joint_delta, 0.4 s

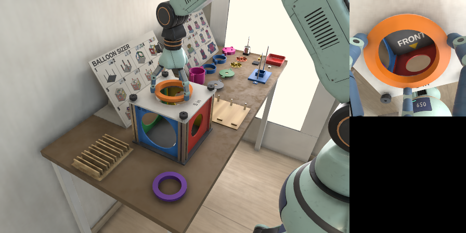R joints 12 27 92 2 53 130, 506 -109 223, -1 0 -100, -80 -61 1, 127, tips 0 -72 148, 62 35 148, -62 35 148. Torso joints 280. Base. Camera 101 562 690, 41 -68 -60, -86 -51 0

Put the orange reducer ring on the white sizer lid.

R500509504500487500485t500509501i488493502m512493503 B500500500
